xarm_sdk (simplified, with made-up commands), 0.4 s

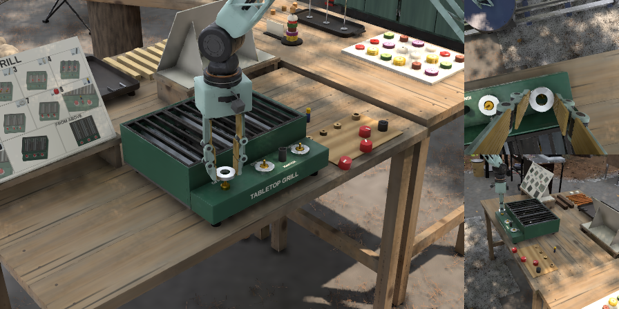R 712 330 149, 0 0 -100, 34 94 0, 53. Base. Camera -402 1243 1043, 66 -55 -51, -65 -76 -2
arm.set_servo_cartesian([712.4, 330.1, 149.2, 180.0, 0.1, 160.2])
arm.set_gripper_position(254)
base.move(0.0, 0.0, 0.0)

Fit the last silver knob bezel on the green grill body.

arm.set_servo_cartesian([712.5, 330.8, 121.8, 180.0, 0.1, 160.2])
arm.set_gripper_position(208)
